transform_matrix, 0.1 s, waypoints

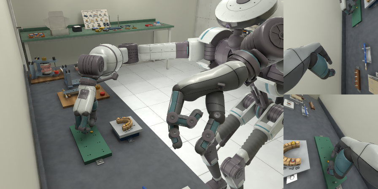R 888 -45 32, 0 -1 -100, 68 74 0, 5, tips 24 40 134, 26 76 136, 9 54 93. L 807 422 263, 54 46 -70, -71 70 -8, 10, tips 21 -36 153, 23 -80 155, 9 -55 93. Base. Camera 1046 670 527, -43 -79 -44, -88 48 0
right matrix: -0.736 0.677 0.005 0.888 0.677 0.736 -0.006 -0.045 -0.007 -0.001 -1.000 0.032; gripper: 0.005; thumb: 0.024 0.040 0.134; index: 0.026 0.076 0.136; middle: 0.009 0.054 0.093
left matrix: -0.452 -0.711 0.539 0.807 -0.545 0.699 0.464 0.422 -0.707 -0.084 -0.703 0.263; gripper: 0.010; thumb: 0.021 -0.036 0.153; index: 0.023 -0.080 0.155; middle: 0.009 -0.055 0.093
base: 0.000 0.000 0.000

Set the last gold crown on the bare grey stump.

right matrix: -0.640 0.769 0.008 0.884 0.769 0.640 -0.006 -0.042 -0.010 0.002 -1.000 0.019; gripper: 0.004; thumb: 0.024 0.041 0.133; index: 0.026 0.075 0.135; middle: 0.008 0.054 0.093
left matrix: -0.452 -0.711 0.539 0.806 -0.544 0.698 0.465 0.422 -0.707 -0.084 -0.703 0.263; thumb: 0.022 -0.037 0.154; index: 0.023 -0.079 0.155; middle: 0.009 -0.056 0.092
base: 0.001 0.000 0.000
